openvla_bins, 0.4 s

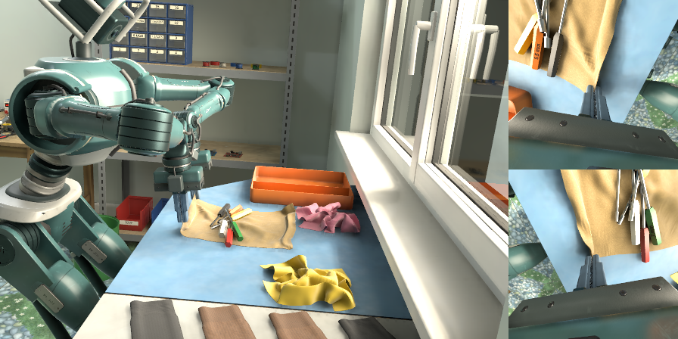R -174 114 1208, 6 96 27, 100 -4 -9, 2. L -166 71 1405, 12 96 26, -99 10 10, 2. Base. Camera 1242, 6 -96 -28

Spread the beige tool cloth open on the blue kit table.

116 142 131 128 129 124 1 124 137 132 128 127 132 1 128 128 128
